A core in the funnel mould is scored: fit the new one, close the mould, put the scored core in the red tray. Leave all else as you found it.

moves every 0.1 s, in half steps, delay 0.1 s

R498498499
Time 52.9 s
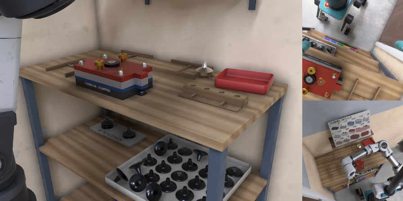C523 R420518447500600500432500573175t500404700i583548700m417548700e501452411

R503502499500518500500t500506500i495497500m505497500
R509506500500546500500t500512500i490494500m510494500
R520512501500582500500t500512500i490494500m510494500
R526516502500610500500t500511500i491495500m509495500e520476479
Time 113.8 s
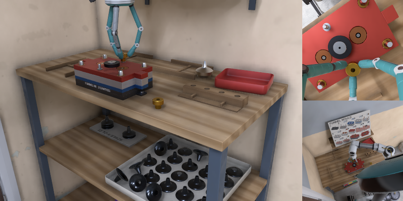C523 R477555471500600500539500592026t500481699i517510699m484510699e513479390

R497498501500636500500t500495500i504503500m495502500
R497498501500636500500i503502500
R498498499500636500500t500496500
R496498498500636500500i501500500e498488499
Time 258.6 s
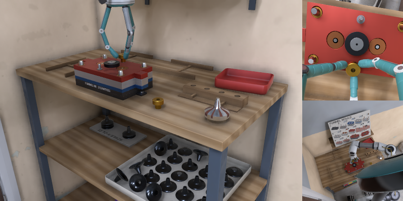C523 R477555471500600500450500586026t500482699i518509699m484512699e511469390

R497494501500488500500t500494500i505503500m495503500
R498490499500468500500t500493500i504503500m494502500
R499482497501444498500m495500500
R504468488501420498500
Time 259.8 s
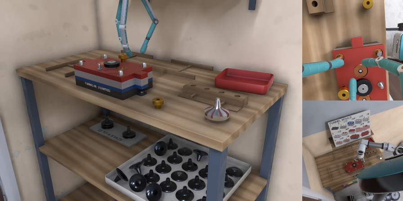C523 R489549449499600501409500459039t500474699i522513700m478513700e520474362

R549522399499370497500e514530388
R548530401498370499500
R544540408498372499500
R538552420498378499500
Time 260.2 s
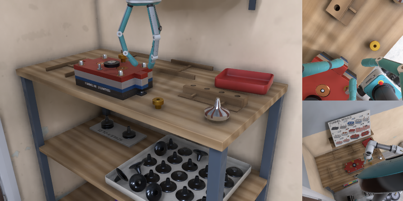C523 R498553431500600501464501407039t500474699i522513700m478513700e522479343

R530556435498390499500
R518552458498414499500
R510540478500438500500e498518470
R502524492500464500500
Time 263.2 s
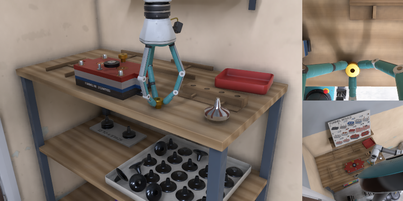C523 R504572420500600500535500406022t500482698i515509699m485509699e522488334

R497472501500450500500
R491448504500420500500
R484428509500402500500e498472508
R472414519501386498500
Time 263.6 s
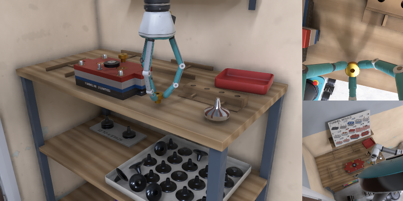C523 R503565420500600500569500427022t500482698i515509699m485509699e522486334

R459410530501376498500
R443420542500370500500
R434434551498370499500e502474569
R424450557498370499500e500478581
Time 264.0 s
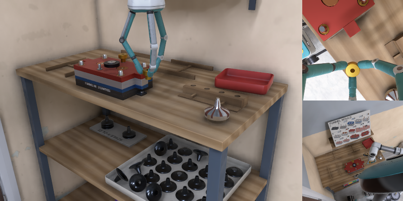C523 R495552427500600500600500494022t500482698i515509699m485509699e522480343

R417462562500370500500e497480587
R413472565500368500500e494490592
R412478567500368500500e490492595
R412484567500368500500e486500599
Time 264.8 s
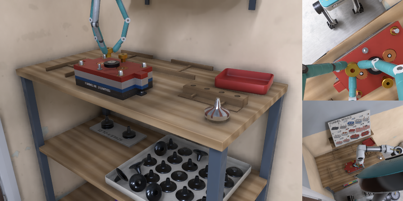C523 R467545449500600500508500600022t500482698i515509699m485509699e517477377

R461524527502416501500
R482526513500444500500
R491520504500470500500
R496510500500488500500
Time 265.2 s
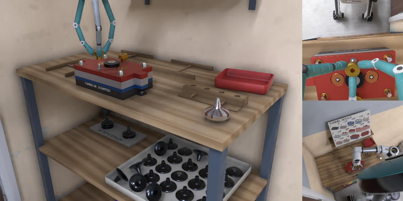C523 R462549453500600500469500595022t500482698i515509699m485509699e516481382

R496504500i482491493
hold
hold
hold
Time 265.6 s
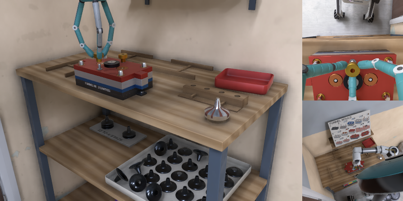C523 R462550453500600500468500595022t500483698i515509699m485509699e516481383

R498500499
R498504499
R497508501
R496508500
R496508500
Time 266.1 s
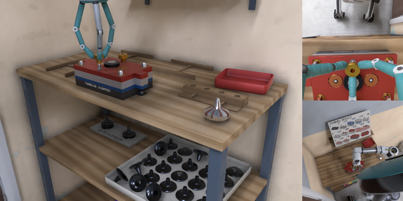C523 R462551453500600500468500595022t500483698i515509699m485509699e516482383

R496510498
R498514499
R498516499
R497512501
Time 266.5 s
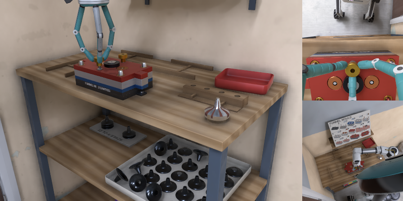C523 R462554453499600500468500595022t500483698i515509699m485509699e516483383

hold
hold
R497500501500546500500t500514496i479488492m522489492
R497500501500592500500t500516495i477486490m525487490e503492495
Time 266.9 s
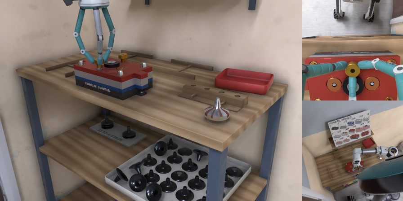C523 R462555453500600500473500596022t500483698i515509699m485509699e516484383

R497500501500626500500i476487490
R497500501500636500500i475487490m524486490
R496500500500640500500t500517495e500488496
R497500501500640500500
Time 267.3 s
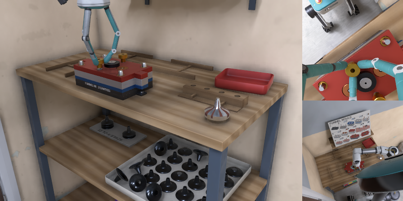C523 R462555453500600500548500588022t500483698i516508699m485509699e516481382

R497500501500640500500
R497500501500640500500e500488496
R497500501500640500500t500517494i474488489m524485489
R497500501498640499500
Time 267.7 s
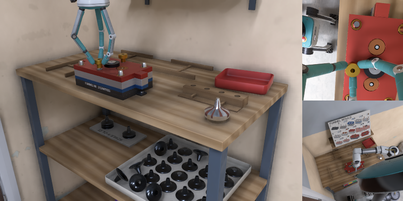C523 R462555453500600500597500523022t500483698i515508699m485509699e516479382

R497500501500640500500e497484496
R497500501500640500500
R498500499500638500500
R498500499500638500500
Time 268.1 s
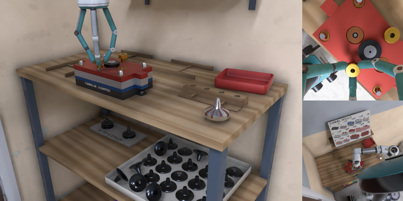C523 R462555453500600500583500444022t500483698i515509699m485509699e515476382

R500500500500638500500e499482493
R498500499500640500500
R498500499500640500500
R498500499500638500500
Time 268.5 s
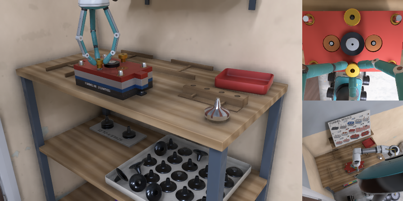C523 R462555453500600500514500401022t500483698i515509698m485509699e515473382

R498500499500638500500e498484495
R498500499498638499500
R498500499498640499500
R498500499498640499500e495478497
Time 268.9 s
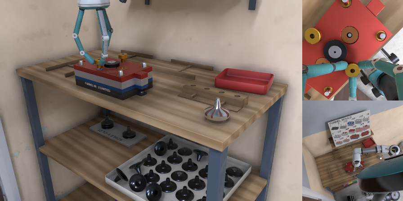C523 R462555453500600500436500423022t500483698i515509698m485509699e514469382

R498500499500638500500
R496500498500638500500
R496500498500638500500e495474497
R498500499500638500500
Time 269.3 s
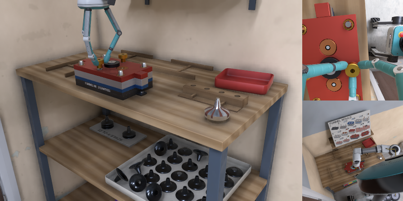C523 R462555453500600500400500495022t500483698i515509698m485509699e513465382

R498500499500638500500
R496500500500632500500
R497500501500594500500
hold
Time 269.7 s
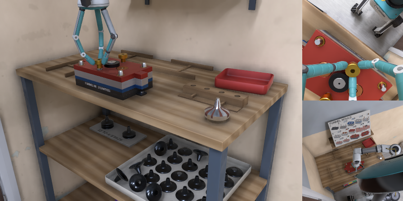C523 R462555453500600501424500565022t500483698i515509698m485509699e511460382

hold
hold
hold
R497498501498488499500t500512496i481491493m519489493
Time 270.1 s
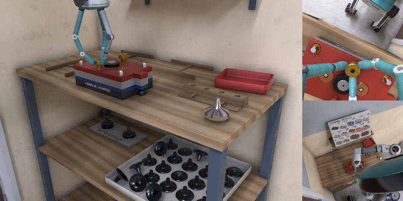C523 R462555453500600501429499570022t500483698i515509698m485509699e511460381

R497498501498470499500t500504499i493497498m507496498
R497498501500434500500t500499500i501500500m499500500
R498498499500398500500t500499500m500501500e512520495
R498498499500374500500t500499500i502500500m499502500
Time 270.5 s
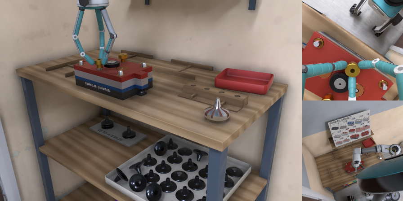C523 R462555453500600500410500543026t500481698i516510699m482509699e512462382

R497496501500364500500t500498500i502501500m499502500
R496496500500364500500t500497500i503501500m498502500
R497494501500362500500i502501500
R497496501500362500500i502501500m498501500e507522499
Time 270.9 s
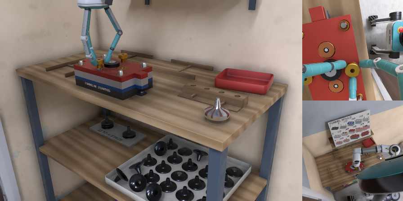C523 R462554453499600500407499464031t500478698i519511699m481511699e513467382

R497496501500362500500t500498501i502501500m498501500
R497498501501362498500t500497501
R498498499501362498500
R497498501500362500500e508524498
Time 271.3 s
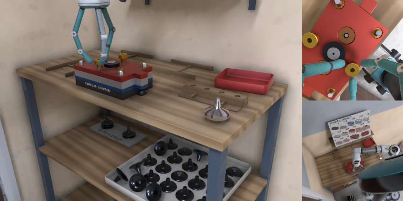C523 R462554453500600500463500407036t500476699i521512699m479512699e514471382

R496498500500364500500i501501500
R497498501500364500500
R497498501500362500500e507520495
R498500499500362500500
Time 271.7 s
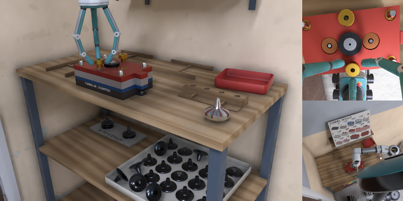C523 R462554453500600500543500410037t500475699i522513699m479512699e515474382

R497498501500362500500
R496500500500362500500e506520497
R498498499500362500500
R498498499500362500500
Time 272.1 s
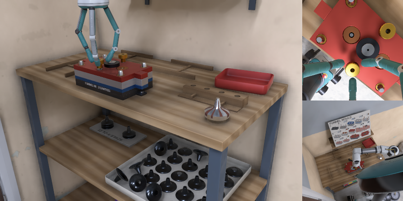C523 R462554453500600500596500471037t500475699i522513699m479512699e516477383

R498498499500364500500e506516494
R496498500500364500500
R496498500500362500500
R496498500500362500500e505516496
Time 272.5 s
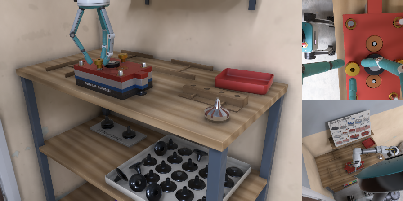C523 R462554453500600500586500550037t500475699i522513699m479512699e516480383

R497498501500370500500
R497498501500408500500
hold
hold
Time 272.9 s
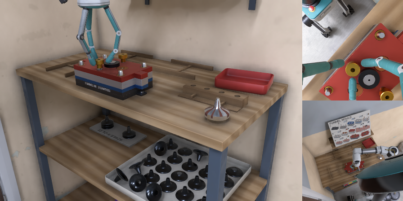C523 R462554453500600500543500590037t500475699i522513699m479512699e516482383

hold
hold
Rt500502500i499499500m502499500
Rt500507500i494496500m507496500
Rt500501500i499499500m501499500
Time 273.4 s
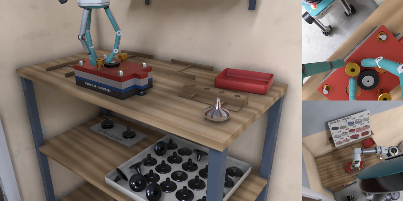C523 R462554453500600500542500591032t500478699i520512699m481511699e516482383

Rt500505499i492495498m508495498
Rt500513496i483490495m517490494
Rt500521493i475485490m526485489
R498498499500506500500t500516495i480489493m521488492
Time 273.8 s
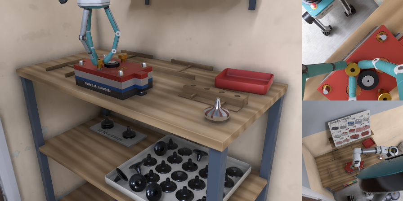C523 R462554453500600500542500591022t500482698i515509698m485509699e516482383

R498498499500542500500i480489492
R497498501500584500500m521488491e500490496
R497498501500614500500t500516495i478489491m521486491
R497498501500626500500
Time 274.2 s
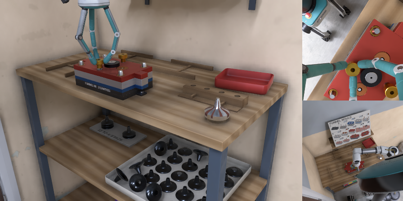C523 R462554453500600500573500568022t500482698i516508698m486510698e516480382

R497498501500630500500
R497498501500630500500e500488496
R497498501498630499500i477490491
R497498501498630499500t500517494m522485490
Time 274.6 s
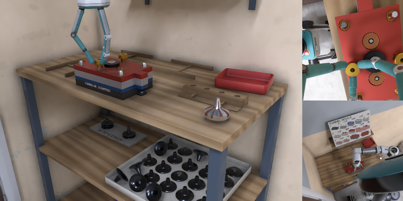C523 R462554453500600500600500497022t500482698i516508698m486509699e516478382

R497498501500630500500i476489491
R498498499501630498500t500518494m523484490e498484495
R498498499501630498500
R497498501500630500500
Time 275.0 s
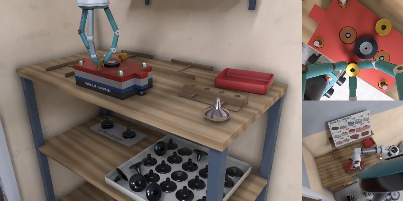C523 R462554453500600500569500428022t500482698i515508698m485509699e515475382

R497498501500630500500e497482496
R498498499500630500500
R498498499500630500500
R498498499500630500500
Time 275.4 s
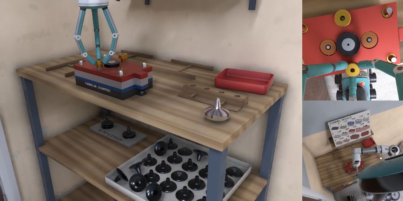C523 R462555453500600500498500400022t500483698i515509698m485509699e515472382

R498498499500630500500e498484495
R497498501498630499500
R497498501498630499500
R497498501500630500500e494480499
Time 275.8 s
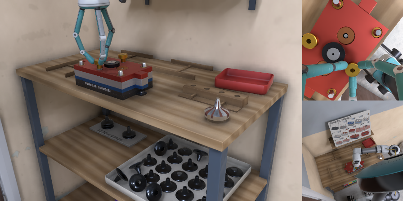C523 R462555453500600500428500430022t500483698i515509698m485509699e514469382

R498498499500630500500
R498498499500630500500
R498498499500630500500e495478497
R497498501500628500500
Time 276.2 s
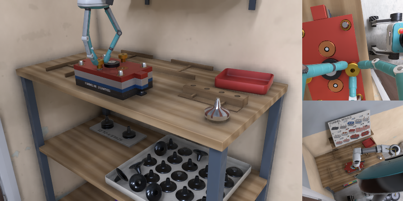C523 R462555453499600500400499501022t500483698i515509698m485509699e513465382

R497498501500628500500
R498498499500622500500
R498498499500588500500e492480498
hold
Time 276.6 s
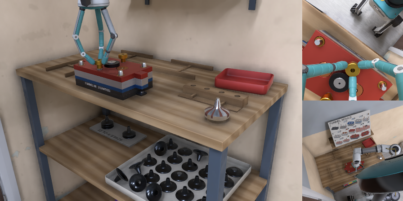C523 R462555453500600500424499565022t500483698i515509698m485509699e511461381

hold
hold
hold
R497498501500488500500t500513496i482491493m518487492
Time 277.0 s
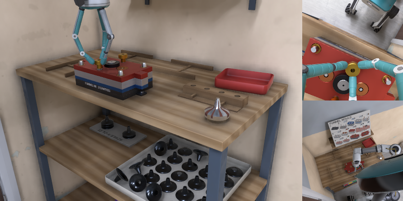C523 R462555453500600500428499570022t500483698i515509698m485509699e511460381

R497498501500472500500t500504499i494497498m506496498
R497498501500434500500t500499500i501500500m500501500
R497498501500398500500t500499500i501500500m499501500
R497498501500374500500t500498500i502500500m499502500
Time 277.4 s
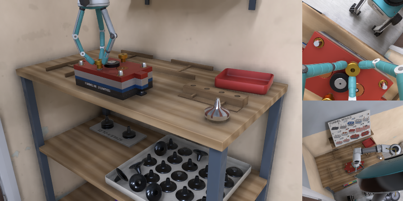C523 R462555453499600500410499543026t500481698i516511699m483509699e512462381

R497498501501364498500t500498500i502500500m499502500e509526500
R496498498501362498500t500497500i503501500m498502500
R496498498501362498500t500499500
R498498499500362500500t500498500i502501500m497501500
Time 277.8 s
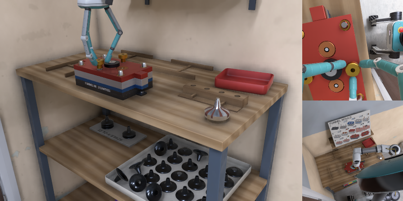C523 R462554453500600500407500463031t500478698i519511699m481511699e513467382

R497498501500362500500t500498500i502501500m497501500e507524499
R497498501500362500500t500497501i502501501
R497498501501360498500
R497498501501360498500
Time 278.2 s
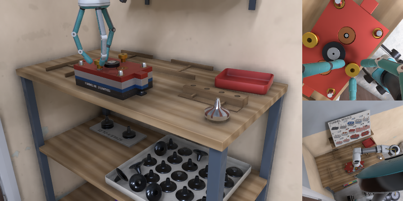C523 R462554453500600500464500407037t500475699i522513699m478512699e514471382

R497500501500362500500
R498498499500362500500e506520497
R496498498500362500500
R496498498501362498500
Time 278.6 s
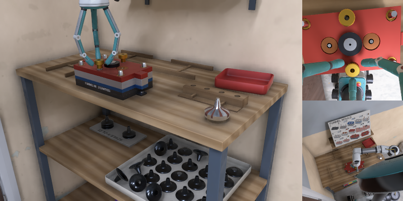C523 R462555453500600500545500411037t500475699i522513700m478512699e515475382

R496498500500362500500e503516499
R497498501500362500500
R497498501500360500500
R497498501500360500500
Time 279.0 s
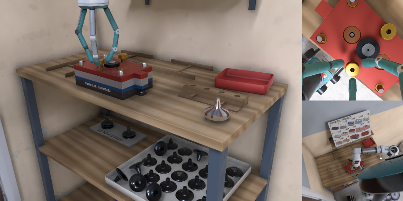C523 R462554453500600500596500473037t500475699i522513700m478512699e516477382

R497500501500360500500
R497498501500362500500e504512497
R496498498500362500500
R496498498500362500500
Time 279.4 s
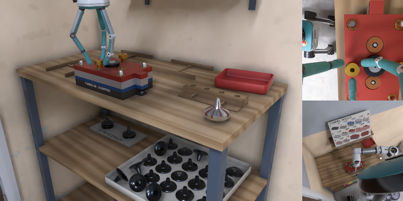C523 R462555453500600500585500553037t500475699i522513700m478512699e516480383

R497498501500370500500
R497498501500408500500
R497498501500452500500
hold
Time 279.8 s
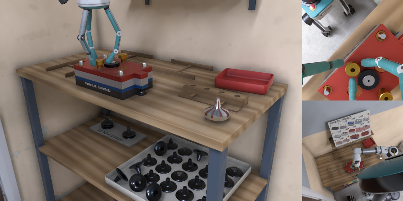C523 R462555453500600500540500592037t500475699i522513700m478512699e516482383

hold
hold
Rt500502500i497498500m502499500
Rt500508500i495497500m507496500
Rt500510500m508495500
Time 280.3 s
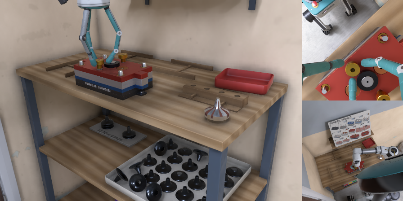C523 R462555453500600500538500592034t500476699i520512700m479512699e516482383

Rt500505500i495497500m504498500
Rt500499500i495497500m499500500
Rt500508497i491494496m509494496
Rt500515495i484491493m518490493
Rt500516495i483490493m519489493
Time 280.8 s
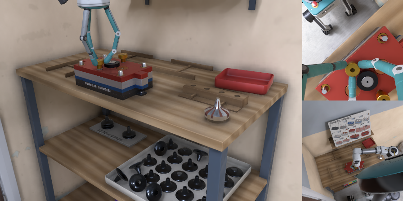C523 R462555453500600500538500592023t500482699i516509699m484509699e516482383

R498498499500506500500
R497498501500542500500
R497498501500584500500e500488496
R497498501500616500500i482491493
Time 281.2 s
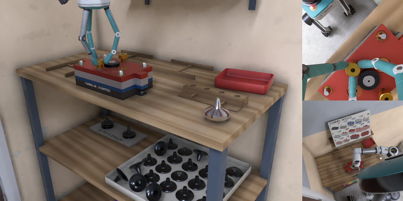C523 R462555453500600500557500582022t500483699i516508699m485509699e516482383

R497498501500628500500
R497498501500630500500
R497498501500630500500e500488496
R497498501498630499500
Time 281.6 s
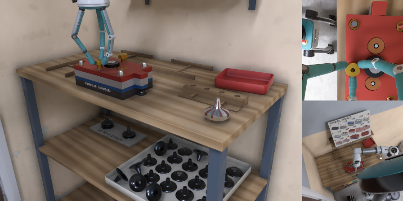C523 R462555453499600500598501520022t500483699i516508699m485509699e516479382

R497498501498632499500
R497498501500632500500
R498498499501632498500e498484495
R498498499501630498500
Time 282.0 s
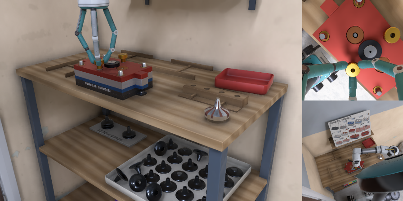C523 R462555453500600500583500444022t500483699i516509699m485509699e516477382

R498498499498630499500i482492493m517488493
R498498499500630500500t500516494i479491492m519487492e499482493
R498498499500632500500t500514495i482492493m516488493
R498496499500632500500
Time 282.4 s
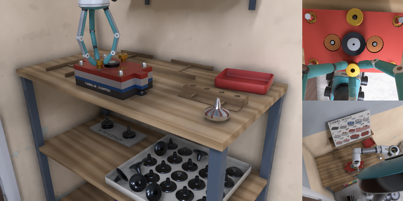C523 R462555453500600500520500402022t500483699i515509699m484508699e515473382

R498498499500630500500t500516495i480490492m520488492
R498498499500630500500t500514496i483492494m517490494
R498496499498630499500e494476499
R497498501498632499500
